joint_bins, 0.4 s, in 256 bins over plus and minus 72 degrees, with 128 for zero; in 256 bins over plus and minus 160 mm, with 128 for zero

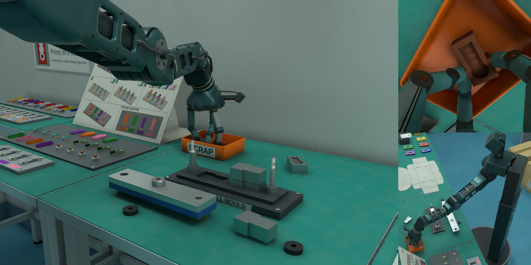R joints -65 64 29 -11 -52 -165, 378 592 27, 3 2 -100, -60 -80 -3, 19, tips 0 -5 150, 37 22 152, -5 3 151. Torso joints 560. Base. Camera 246 -392 313, 11 96 -25, 99 -11 0

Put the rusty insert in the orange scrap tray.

128 129 126 128 129 128 18 128 100 151 168 151 151 100 144 162 128 128 128 128
